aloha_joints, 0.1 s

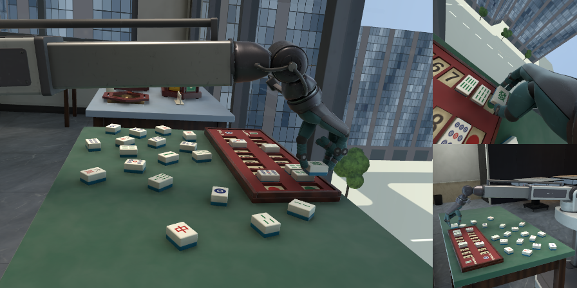R joints -3 95 284 7 -59 -11, 914 80 71, -1 1 -100, 98 21 0, 38, tips 15 18 122, 24 71 123, 7 71 123, -8 28 64, -17 31 56. Torso joints 499. Base. Camera 669 -642 306, 4 96 -28, 100 -2 9
[-0.052, 1.665, 0.284, 0.121, -1.035, -0.185, 0.41, 0.015, 0.018, 0.122, 0.024, 0.071, 0.123, 0.007, 0.071, 0.123, -0.008, 0.028, 0.064, -0.017, 0.031, 0.056, 0.499, 0.000, 0.000, 0.000]

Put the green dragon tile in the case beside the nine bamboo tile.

[-0.050, 1.656, 0.281, 0.123, -1.026, -0.189, 0.25, 0.016, 0.029, 0.120, 0.023, 0.065, 0.122, 0.006, 0.067, 0.122, -0.009, 0.028, 0.063, -0.017, 0.031, 0.057, 0.499, 0.000, 0.000, 0.000]
